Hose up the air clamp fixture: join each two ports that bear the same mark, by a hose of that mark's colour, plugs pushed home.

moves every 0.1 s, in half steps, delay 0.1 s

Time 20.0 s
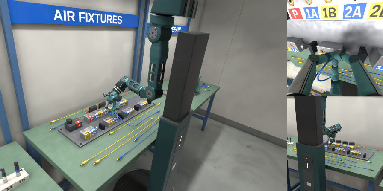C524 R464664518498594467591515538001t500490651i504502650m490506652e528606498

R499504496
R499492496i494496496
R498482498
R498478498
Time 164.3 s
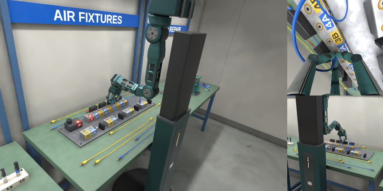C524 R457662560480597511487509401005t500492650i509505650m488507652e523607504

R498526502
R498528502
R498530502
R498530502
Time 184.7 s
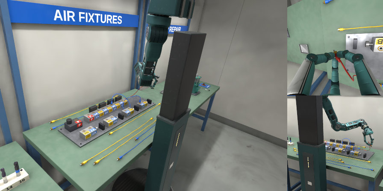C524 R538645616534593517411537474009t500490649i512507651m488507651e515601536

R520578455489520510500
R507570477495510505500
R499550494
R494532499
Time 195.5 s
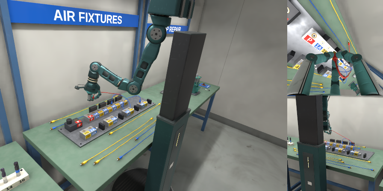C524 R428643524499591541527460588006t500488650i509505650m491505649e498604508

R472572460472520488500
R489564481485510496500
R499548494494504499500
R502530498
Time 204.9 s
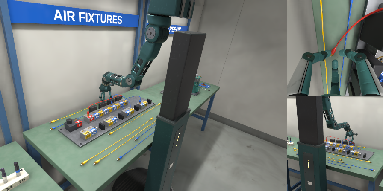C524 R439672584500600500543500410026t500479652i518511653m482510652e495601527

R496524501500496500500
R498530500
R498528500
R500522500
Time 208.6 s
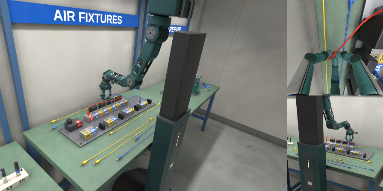C524 R439667585500600500544500410007t500482653i508505652m493504650e497601526

R561382499t500511495i490494494m508495495
R570380482t500512494i488493492m510494494
R574382469t500513494
R574392455
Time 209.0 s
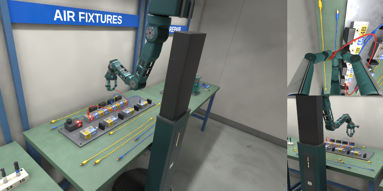C524 R451644585499600500544500410007t500482653i508505652m493504650e503604523

R569426421
R564460385
R557480368
R549490363497498496500
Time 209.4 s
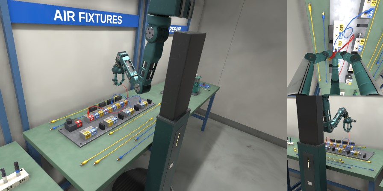C524 R465627569499600500544501410007t500482653i508505651m494504650e512607514

R521518366495494491500
R491546368492490487500
R471560369492484487500
R466562367493482491500
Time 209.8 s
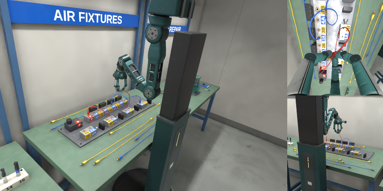C524 R471630541504600499548497412007t500482653i508505651m494504650e526607502

R470560365493482495500
R472558363496480499500
R474558362498480500500
R476558362498480502500
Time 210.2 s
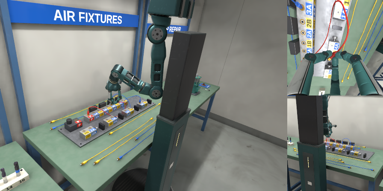C524 R465642514510599497559492420007t500482653i508505651m494504650e532607506

R478558362499480504500
R478558362499480506500
R480560361499480508500
R484562363499480508500
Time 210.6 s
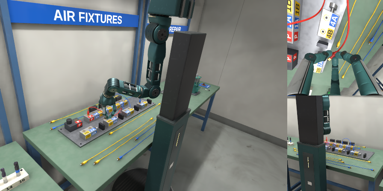C524 R461654486508600499570494429007t500482653i508505651m494504650e524607508

R487566371499482508500
R489570384499484508500
R492570416499490508500
R496568446499494504500
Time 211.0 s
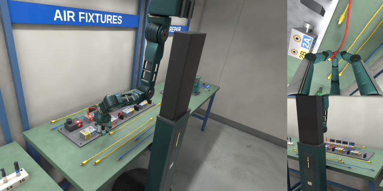C524 R458667460502600501579499439007t500482653i508505651m494504650e514607498

R500558476498496502500
R501544492i488493493
R500524500t500509496i493496496m505497497
Rt500502498i503502499m495503500
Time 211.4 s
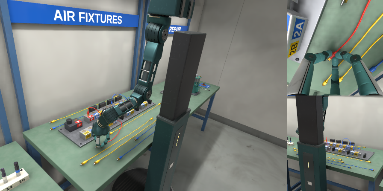C524 R458679453500600501581500441006t500482653i508505651m494504650e511606493

Rt500497500i509505501m489507502
Rt500497500i511506501m488507502
Rt500496501i511506502m488507503
Rm494503501
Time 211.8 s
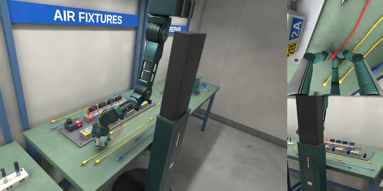C524 R458680453500600500581500441017t500481652i514508651m486508651e511606493

Rt500496501i506503501m495503501
Rt500496501
R500496502i504502501m497502501
R500488502t500502499i498499499m503499499
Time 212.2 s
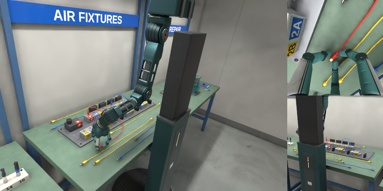C524 R458680452500600500581500441027t500479652i519511652m481511652e511606493

R498476502t500508497i490494496m510495496
R500470500t500512495i485491493m515491493
R500472500t500498501i502501501m498501501
R502478500i505503504m494503504
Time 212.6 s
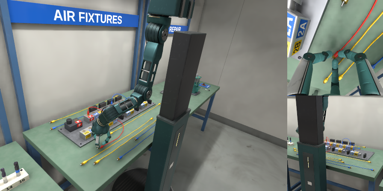C524 R458675453500600500581500441014t500485650i513508649m487507649e512606494

hold
R500496500i503502502m497502502
hold
hold
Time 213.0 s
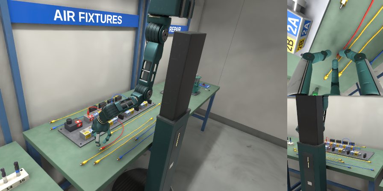C524 R458673453500600500581500441025t500479652i518510653m482510653e512606494

hold
hold
hold
hold
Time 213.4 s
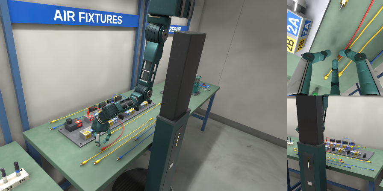C524 R458673453500600500581500441026t500479652i518511653m482510653e512606494

hold
hold
R501474494495508497500
R504450487489518494500
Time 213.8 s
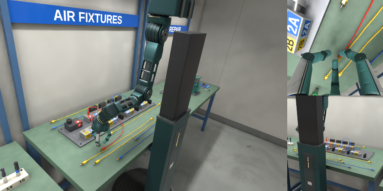C524 R458673453500600500581500441026t500479652i518511653m482510653e512606494

R508442487478534489500
R513452492471548482500
R516468500464560477500
R517484508462564473500
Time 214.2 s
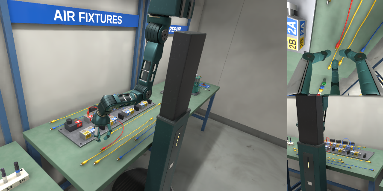C524 R460662450506599485565485426026t500479652i519511653m482510653e511606495

R520494515461566471500
R521498519461566471500
R521502521463566471500
R523504521465566469500
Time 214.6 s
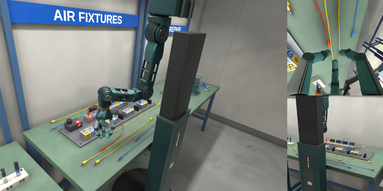C524 R464660452510589455519453414026t500479652i519511653m482510653e514607501

R523504521467566466500
R524502523467566466500
R524502523469566466500
R524504525470568464500
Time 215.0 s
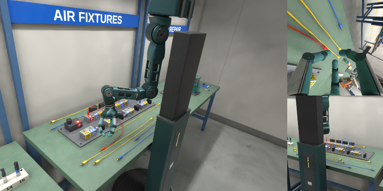C524 R468660456502573432468436431026t500479652i519511653m482510653e523607506

R522506527472566462500
R520508527474564459500
R514518528476562461500
R511528531481558464500
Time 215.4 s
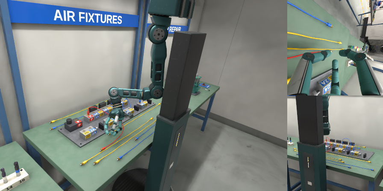C524 R472661461484560422425441470026t500479652i519511653m482510653e533606506

R507542531486550472500
R504552526491540479500
R500548516494524489500
R499536506
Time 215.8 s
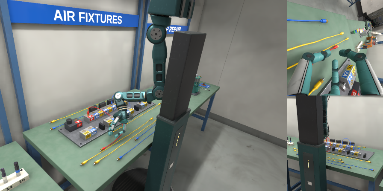C524 R473669467467556424410457507026t500479652i519511653m482510653e537606503

R498520502
R500510500
hold
hold
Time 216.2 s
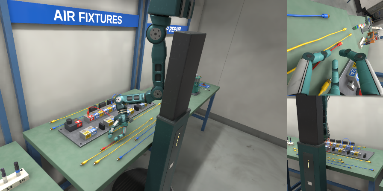C524 R473674468465556425410459511026t500479652i519511653m482510653e536606503

hold
R500512500
R498524500
R498524500
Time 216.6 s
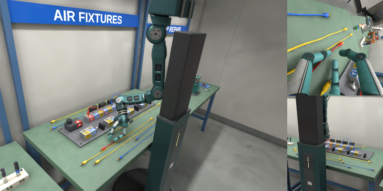C524 R473675468465556425410459511026t500479652i519511653m482510653e535606503

R498516498
R496508488
R494502475
R491502467t500499501
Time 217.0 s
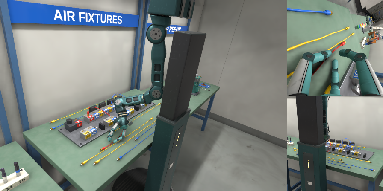C524 R472678466465556425410459511024t500480652i519511653m483510652e533606503

R491502467m499501500
R489502467t500498501m498501500
R489502467
R488502471
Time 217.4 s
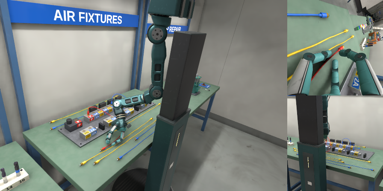C524 R470678460465556425410459511024t500480652i519511653m483510652e532607505

R484502474t500497502m498501501
R482502476t500496502
R482502476
R488502486m498501501
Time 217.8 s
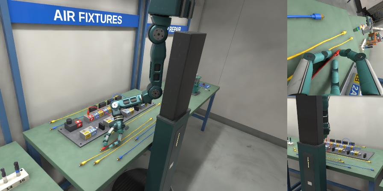C524 R467678455465556425410459511025t500480652i519511653m482510652e529607506

R495504493t500496501
Rm498501501
Rt500496501
R500504498502502500500
